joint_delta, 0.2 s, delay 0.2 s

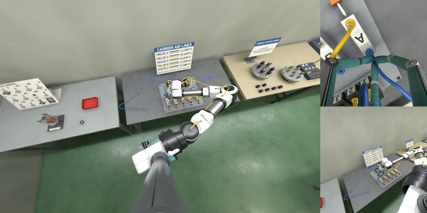R joints 81 81 -110 131 57 -57 44, 457 -342 99, 26 9 -96, 93 25 28, 3, tips 0 -8 198, 6 5 199, -4 6 199. Torso joints 502. Base. Head -28 69. Camera 20 -35 1141, 32 -16 -93, -46 -89 0

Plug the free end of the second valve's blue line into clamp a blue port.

R489494494488492513502517t500517494i477485489m521484488 B500500500
